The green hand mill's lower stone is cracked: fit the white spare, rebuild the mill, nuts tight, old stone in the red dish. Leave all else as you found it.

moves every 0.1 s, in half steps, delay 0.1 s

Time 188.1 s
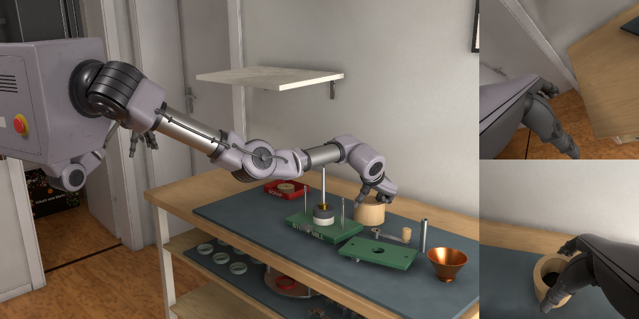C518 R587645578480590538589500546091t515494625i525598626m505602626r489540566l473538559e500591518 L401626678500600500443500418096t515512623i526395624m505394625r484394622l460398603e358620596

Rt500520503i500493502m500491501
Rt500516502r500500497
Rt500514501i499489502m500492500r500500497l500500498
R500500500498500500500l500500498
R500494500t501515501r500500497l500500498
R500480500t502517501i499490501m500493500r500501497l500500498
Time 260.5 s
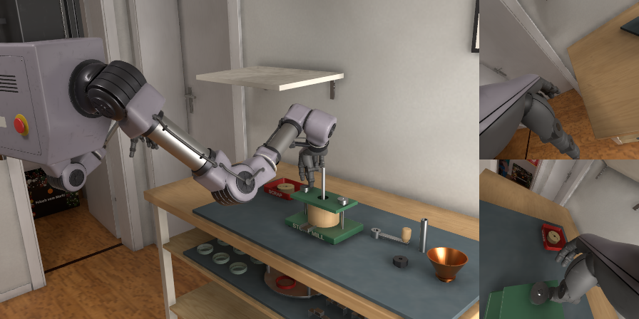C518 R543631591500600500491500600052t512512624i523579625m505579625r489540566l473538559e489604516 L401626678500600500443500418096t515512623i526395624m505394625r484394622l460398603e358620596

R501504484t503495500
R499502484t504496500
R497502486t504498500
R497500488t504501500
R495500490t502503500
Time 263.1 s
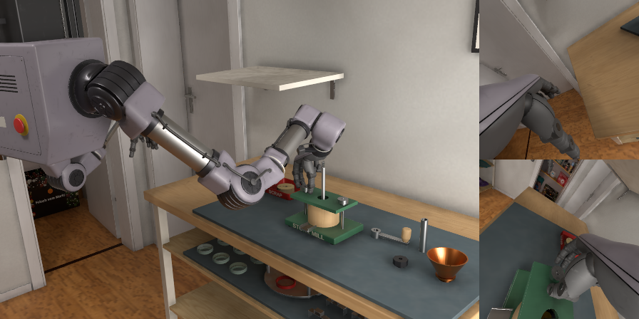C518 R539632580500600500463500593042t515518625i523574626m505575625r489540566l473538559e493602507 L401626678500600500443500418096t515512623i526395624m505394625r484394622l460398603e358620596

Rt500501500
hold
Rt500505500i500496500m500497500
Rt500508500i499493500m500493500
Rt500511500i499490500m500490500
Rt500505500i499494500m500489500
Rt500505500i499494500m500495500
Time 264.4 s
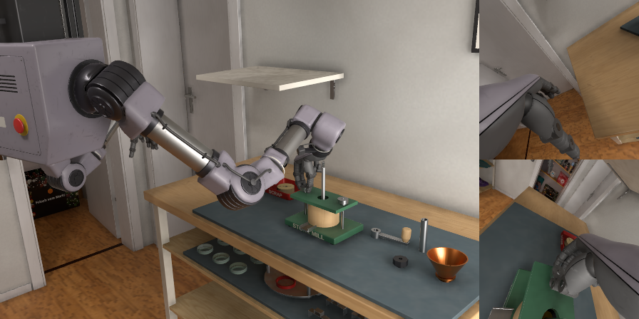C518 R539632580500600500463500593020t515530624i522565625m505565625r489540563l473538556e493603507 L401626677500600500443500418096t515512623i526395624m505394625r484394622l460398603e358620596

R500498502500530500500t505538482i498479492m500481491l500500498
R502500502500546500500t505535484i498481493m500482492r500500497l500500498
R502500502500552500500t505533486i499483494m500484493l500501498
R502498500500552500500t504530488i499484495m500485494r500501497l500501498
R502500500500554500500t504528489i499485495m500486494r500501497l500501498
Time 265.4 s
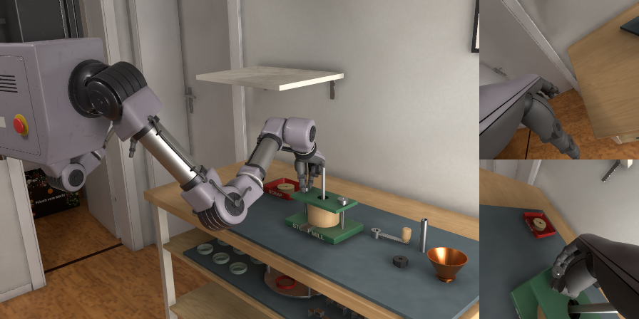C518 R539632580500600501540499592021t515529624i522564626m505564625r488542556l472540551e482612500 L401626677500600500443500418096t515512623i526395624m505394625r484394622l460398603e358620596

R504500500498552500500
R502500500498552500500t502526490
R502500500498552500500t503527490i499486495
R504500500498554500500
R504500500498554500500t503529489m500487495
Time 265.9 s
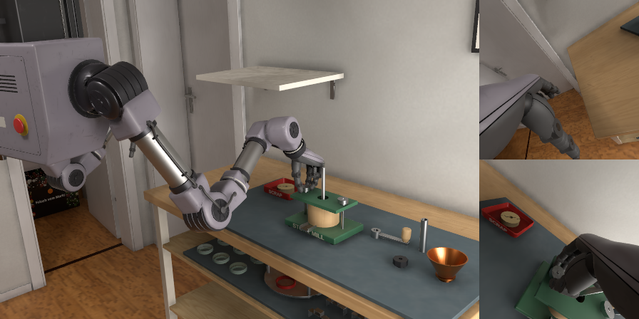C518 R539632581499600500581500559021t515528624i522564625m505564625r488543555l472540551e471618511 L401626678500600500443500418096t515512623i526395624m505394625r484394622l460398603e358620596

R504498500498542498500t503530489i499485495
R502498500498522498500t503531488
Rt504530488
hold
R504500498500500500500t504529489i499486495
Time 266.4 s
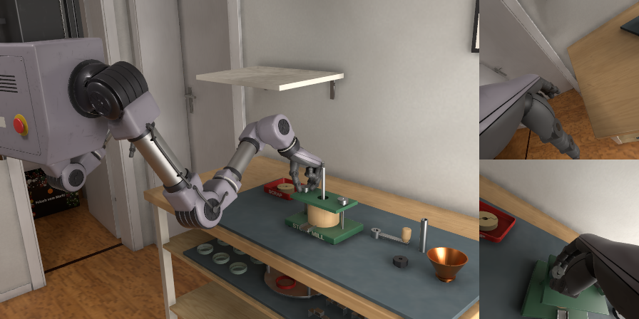C518 R539632581500600500591500542021t514529624i522564625m505564625r488543555l472540551e467619517 L401626678500600500443500418096t515512623i526395624m505394625r484394622l460398603e358620596

hold
Rt504528490m500488495
R502500500
hold
R502500500500500500500
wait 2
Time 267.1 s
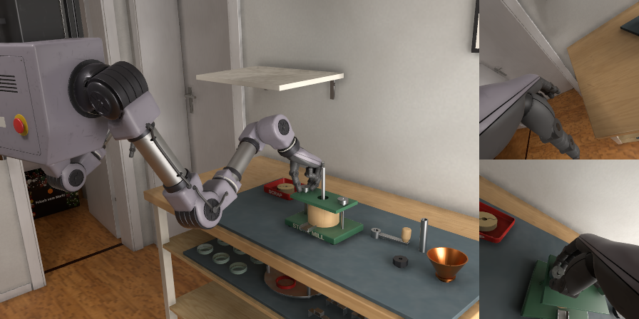C518 R539632581500600501591499541021t515528624i522564625m505564625r488543555l472540551e467619517 L401626678500600500443500418096t515512623i526395624m505394625r484394622l460398603e358620596

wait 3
Rt503521493i499490497m500491496
Rt501507498i500497499m500497499
Rt500499500i500501500m500501500
hold
R500500500i500501500m500501500
Rt500500499i500501500m500501500
Rt500498500i500503500m500503500
Rt500494500i501507500m500506500r500499503l500499502
Rt500493500i501508500m500508500r500497506l500499504
Rt500495500i501505500m500505500r500497507l500499505
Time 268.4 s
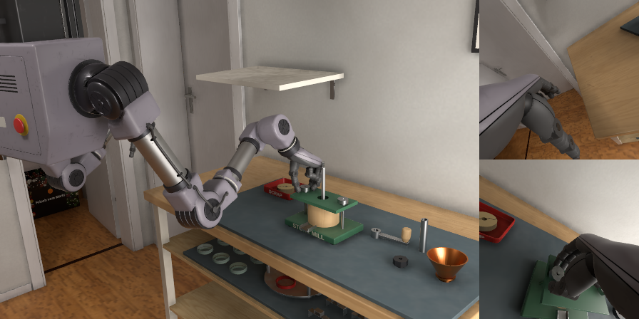C518 R540632581500600501591499542036t515521625i523572625m505571625r488542558l472539553e467619517 L401626678500600500443500418096t515512623i526395624m505394625r484394622l460398603e358620596

Rt500499500r500498506l500499505
Rr500500505l500499504
R500500500500494500500r500500503l500499503
R500500500498466500500r500500502l500499502
R502500498498434500500
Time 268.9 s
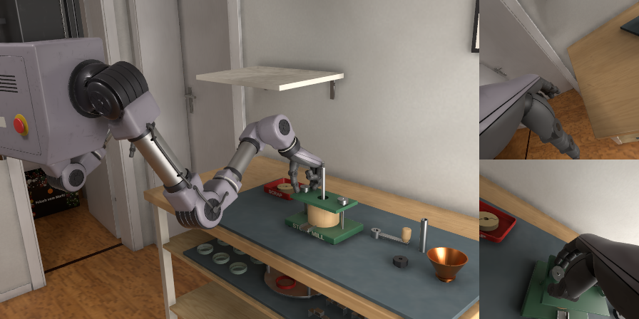C518 R539632581500600500587500550039t515520625i523574625m505573625r489540566l473538559e468619515 L401626678500600500443500418096t515512623i526395624m505394625r484394622l460398603e358620596

R502498496500418500500
R502498498502416502500
R498498500502414502500
R498498500502414500500
R500498498502414500500
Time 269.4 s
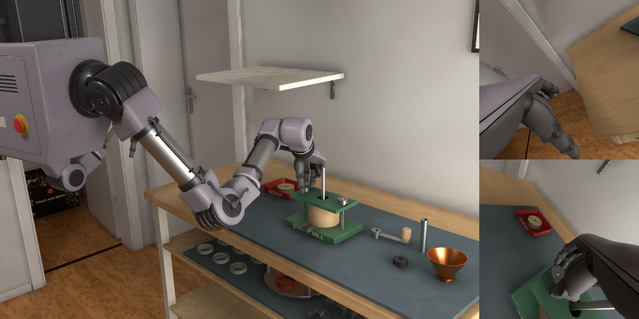C518 R539632581500600499537501593039t515520625i523574625m505573625r489540566l473537559e480613502 L401626678500600500443500418096t515512623i526395624m505394625r484394622l460398603e358620596

R502498498502416502500
R500500500500414502500
R500498500502420500500
R498498502502448500500
hold
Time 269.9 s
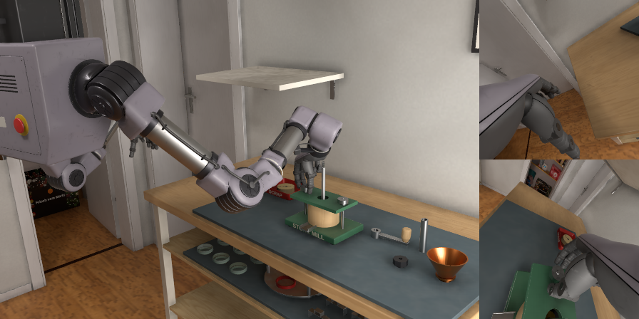C518 R540632580500600500466500594039t515520625i523574625m505573625r489540566l473537559e492604505 L401626678500600500443500418096t515512623i526395624m505394625r484394622l460398603e358620596

R500500500500496502500
R500500498
R500500500500500500500
hold
Rt500502500i500498500m500498500
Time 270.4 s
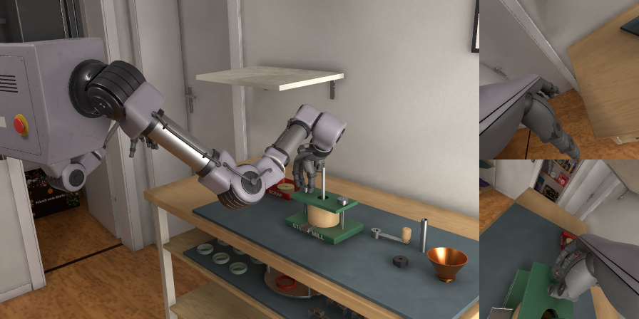C518 R539632580500600500462500593039t515520625i523574625m505573625r489540566l473537559e493602507 L401626678500600500443500418096t515512623i526395624m505394625r484394622l460398603e358620596

Rt500506500i499494500m500495500
Rt500509500i499491500m500492500
Rt500511500i499494500m500490500
Rt500505500i499494500m500495500
Rt501501499i500498499m500500499
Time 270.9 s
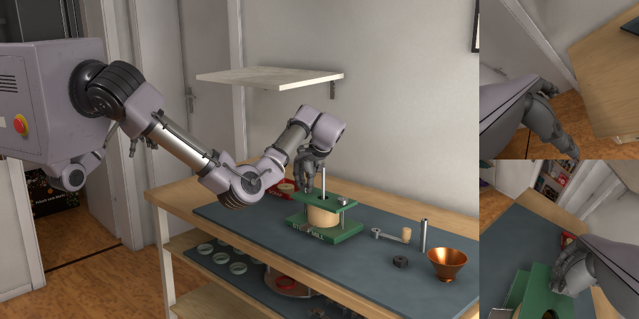C518 R539632580500600500462500593024t514527625i522566626m505566626r489540566l473537559e493602507 L401626678500600500443500418096t515512623i526395624m505394625r484394622l460398603e358620596

Rt502517494i499491497m500493496r500500499l500500499
Rt504532487i499484494m500485493r500500497l500500497
Rt504533487i499483495
Rt503530488i499484495r500500497
R502498500500504500500r500500497l500500498
R502498500500522500500l500500498
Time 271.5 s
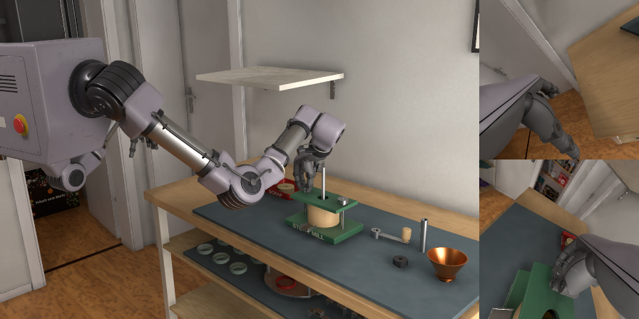C518 R539632580500600500463500593021t515529624i522564625m505565625r489540562l473537556e493603507 L401626677500600500443500418096t515512623i526395624m505394625r484394622l460398603e358620596

R502498500500540500500t504529489i499485495r500500497l500500498
R502500500500552500500t504532486i499484494m500484493r500501497l500501498
R502500500500554500500t505533486i499483494l500501498
R502498500500552498500t505532486r500501498l500501498
R504498502498552498500t505535484i499482493m500483492r500501498l500501498
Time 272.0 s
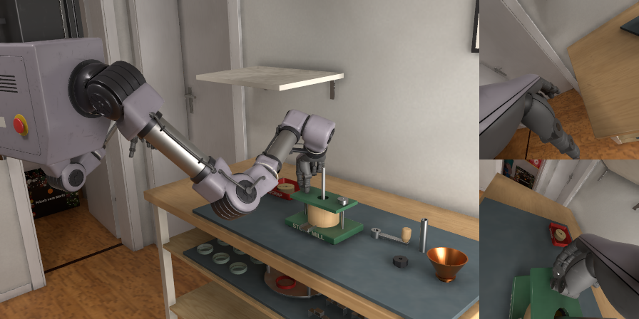C518 R539632580499600500500500600020t514529624i522564625m505565625r488541558l473538553e488608500 L401626678500600500443500418096t515512623i526395624m505394625r484394622l460398603e358620596

R504500502498554500500t505536484i498481493m500482492
R504498500500554500500t505535484r500501499l500501499
R504498500500554498500i499482493r500501499l500501499
R504500500500554498500t505534485i499483494m500484493
R504500500498552500500t505533486i499484494
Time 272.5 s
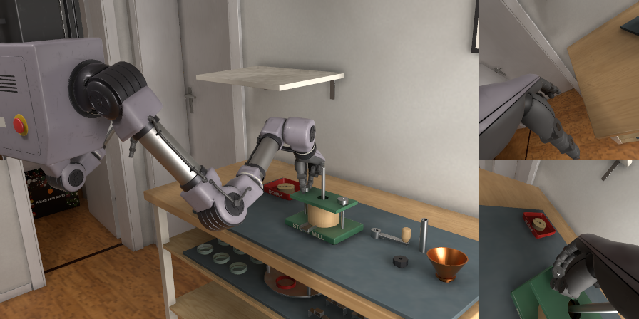C518 R539632581500600500545500589020t513529624i522564625m505565625r488542556l472540551e479614502 L401626678500600500443500418096t515512623i526395624m505394625r484394622l460398603e358620596

R504498500498552500500
R506498498498540500500t507531487m500485494
R504498498498528498500i499485495
R506498498498518498500
R504498498498518500500t507530488i499486495
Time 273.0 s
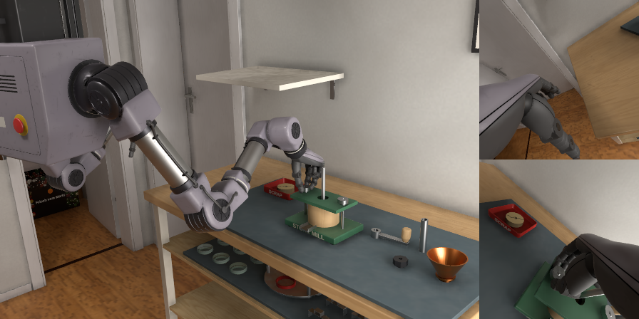C518 R539632581500600500573500568021t513529624i522564625m505565625r488543556l472540551e472618509 L401626678500600500443500418096t515512623i526395624m505394625r484394622l460398603e358620596

R504498498500518500500
R504500498500518500500
R504500498498518500500
R502498498500494500500
hold
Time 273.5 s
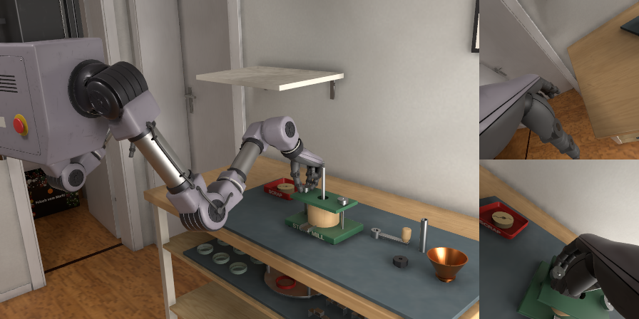C518 R539632581500600501582500558021t512529624i522563625m505565625r488543556l472540551e470618511 L401626678500600500443500418096t515512623i526395624m505394625r484394622l460398603e358620596

Rt509530488
R502500500498500500500
hold
Rt504516495i499493498m500493497
Rt499500500i500499500m500500501
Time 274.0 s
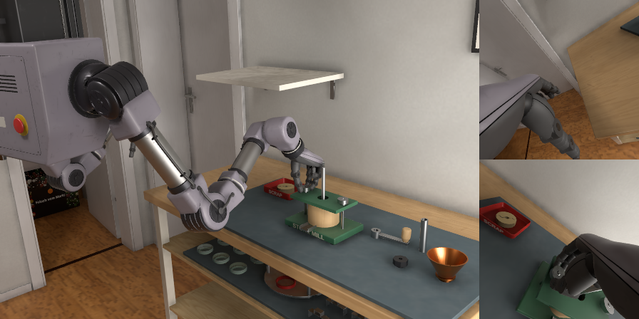C518 R539632581500600501578499563023t513527624i522565625m505566626r488543556l472540551e471618510 L401626678500600500443500418096t515512623i526395624m505394625r484394622l460398603e358620596

Ri500501500m500501500
Rt500499500m500501500
Ri500501500
Ri500501500m500501500
Rt500496500i500505500m500505500
Rt501491500i501510500m500508500r500498505l500499504
Rt502490500i501510500m500509500r500499505l501498506
Rt502494500i500505500m500505500r500499505l501498507
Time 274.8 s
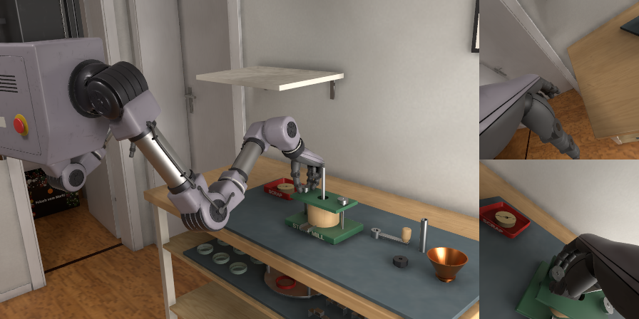C518 R539632581500600501578499562037t514521624i523573625m505573625r488541558l472539553e471618510 L401626678500600500443500418096t515512623i526395624m505394625r484394622l460398603e358620596

Rt501499500r500499506
Rl500500503
R500492500r500499504
R500478500l500500501
R500452500
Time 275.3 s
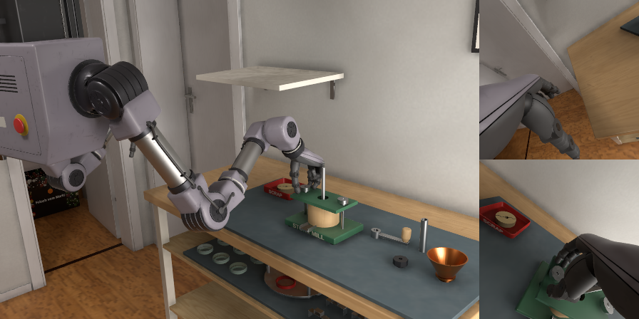C518 R539631581500600501578500562044t515518624i523576625m505576625r489540566l473538559e472618511 L401626678500600500443500418096t515512623i526395624m505394625r484394622l460398603e358620596

R502424500
R504414496
R511424491500496500500
R513444487500488502500
R515460483500474502500
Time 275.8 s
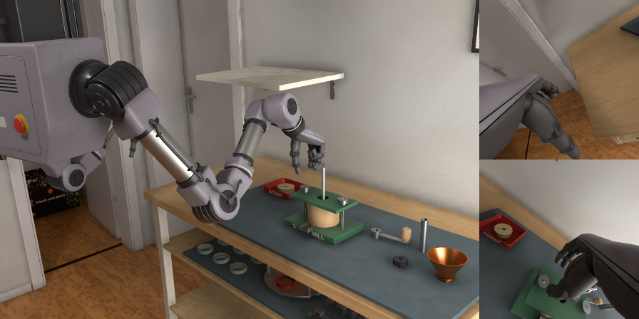C518 R541613580500600501577499564043t515518624i523576625m505576625r489540566l473538559e481612512 L401626678500600500443500418096t515512623i526395624m505394625r484394622l460398603e358620596

R517470481500464500500
R519474479500462500500
R519476477500462500500
R521476475500460500500
R523476473500462500500
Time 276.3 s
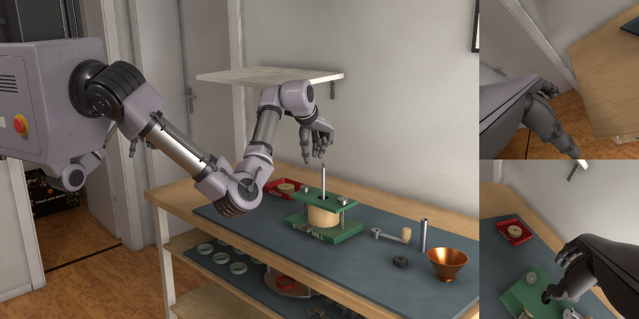C518 R545606574500600500553500585043t515518624i523576625m505576625r489540566l473538559e495601497 L401626678500600500443500418096t515512623i526395624m505394625r484394622l460398603e358620596

R523476473500462502500
R523476473500462500500
R523480473500462500500
R521484475502462500500
R521488477502462502500
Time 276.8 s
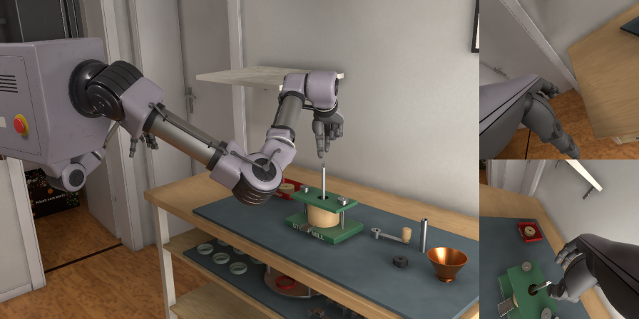C518 R551600567500600499521501598043t515518624i523576625m505576625r489540566l473538559e503588487 L401626678500600500443500418096t515512623i526395624m505394625r484394622l460398603e358620596

R523492475500462500500
R525496473500462500500
R526502471500462500500
R524506471498462500500
R521510473498460500500
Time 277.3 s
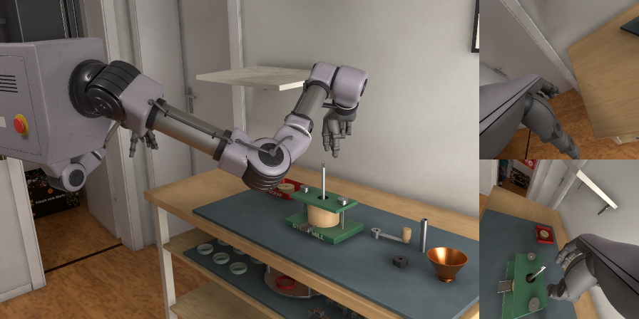C518 R557599561500600500487500599043t515518624i523576625m505576625r489540566l473538559e507582489 L401626678500600500443500418096t515512623i526395624m505394625r484394622l460398603e358620596

R521514475500462500500
R519522477500464500500
R515530481500470500500
R511548487498480500500
R506572492
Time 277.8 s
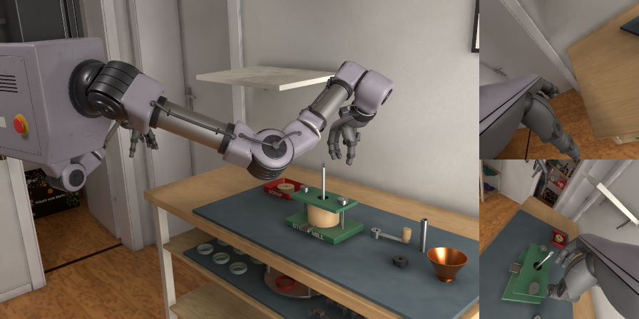C518 R562603555500600500459500591043t515518624i523576625m505576625r489540566l473538559e509580496 L401626678500600500443500418096t515512623i526395624m505394625r484394622l460398603e358620596

R502586494
R500578498500500500500
R500558498
R500534500
R500518500
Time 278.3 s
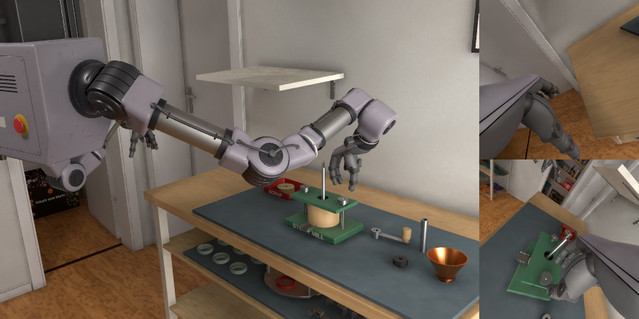C518 R563622554499600499455500589043t515518624i523576625m505576625r489540566l473538559e506586498 L401626678500600500443500418096t515512623i526395624m505394625r484394622l460398603e358620596

R502508500
R502504500
hold
hold
R498510498
R496520498t500505500i500498500m500498500r500500499
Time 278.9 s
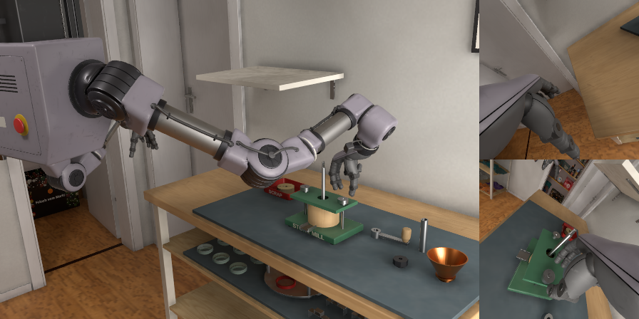C518 R563624554500600499455501590043t515518624i523576625m505576625r489540566l473538559e506586498 L401626678500600500443500418096t515512623i526395624m505394625r484394622l460398603e358620596

R496530498t500501500i500499500m500499500r500501500
R498530498t500505500i500497500m500497500
R500524500t500498500i500501500m500499500r500500501
R500514500i500501500m500501500
R500508500i500501500m500501500
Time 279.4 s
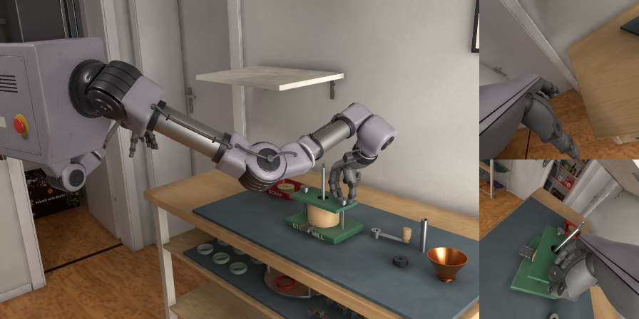C518 R562631553500600499456501590039t515521624i523574625m505574625r489540566l473538559e504588499 L401626678500600500443500418096t515512623i526395624m505394625r484394622l460398603e358620596

R500506500t500499500
hold
hold
hold
Rt500504500i500497500m500496500
Rt500507500i499493500m500493500
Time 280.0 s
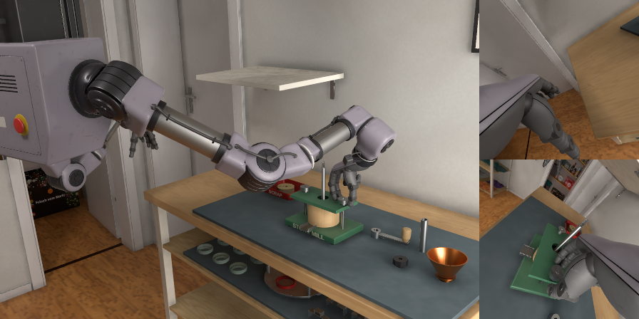C518 R562632553500600499455501590040t515519624i523574625m505574625r489540566l473538559e504588499 L401626678500600500443500418096t515512623i526395624m505394625r484394622l460398603e358620596

Rt500510500i499490500m500490500
Rt500510500i499489500
Rt501510498i500495499m500495498r500500499
Rt502523492i499489496m500490495r500500497l500500498
Rt504537482i499481492m500484491
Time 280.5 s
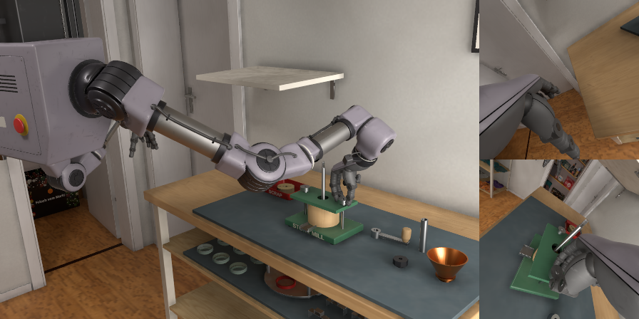C518 R562632553500600499455501590021t515529624i522567625m505564624r489540565l473538559e504588499 L401626678500600500443500418096t515512623i526395624m505394625r484394622l460398603e358620596

Rt505538481i498479492m500483492r500500497l500500497
Rt505533485i498480493m500484494r500500497
Rt504527489i499482494m500487495r500500497l500500498
R500498500500512500500m500487495r500500497l500500498
R500500500500532500500t504526489i499483495m500488495r500500497l500500498
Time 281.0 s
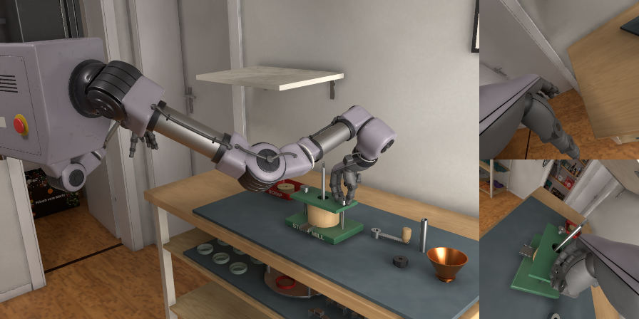C518 R562632553500600499458501591019t514531624i522566625m505563624r489540561l473538555e504589498 L401626678500600500443500418096t515512623i526395624m505394625r484394622l460398603e358620596

R500500500500546498500t505525490i499484495l500501498
R500498500500550498500t506528489i499483495m500487495r500501497l500501498
R502498500500552500500t506531486i499482494m500486494l500501498
R502500502500552500500t507535484i498480493m500484493l500501498
R502498502500554500500t507534484i498481493m500485493r500501499
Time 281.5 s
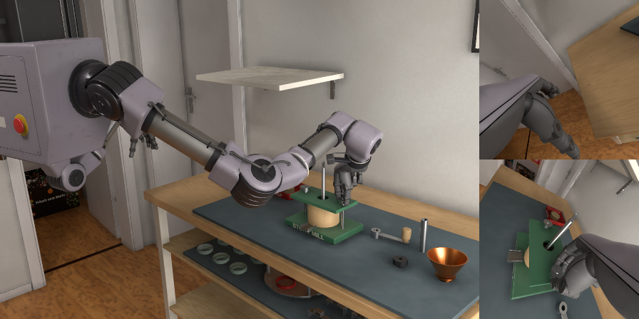C518 R562632553500600499500501600019t514530624i522566625m505563624r488541557l473539552e500591482 L401626677500600500443500418096t515512623i526395624m505394625r484394622l460398603e358620596

R502498502500552498500t507533485m500486494l500501499
R502498502502552498500
R502498502502554498500t506532486i499483494m500487495r500501499
R502498502500554500500
R504498502500554500500t507531487m500488495
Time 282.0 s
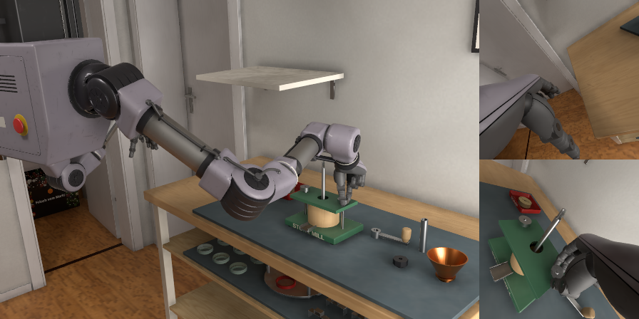C518 R562632553500600499541501591019t513530624i522565625m505563624r488542556l472540551e497593475 L401626677500600500443500418096t515512623i526395624m505394625r484394622l460398603e358620596

R504498502500554500500
R504498502500554498500t508529488i499485495m500489495
R504498502498552498500
R504498502498552500500i499486495
R506498502500554500500
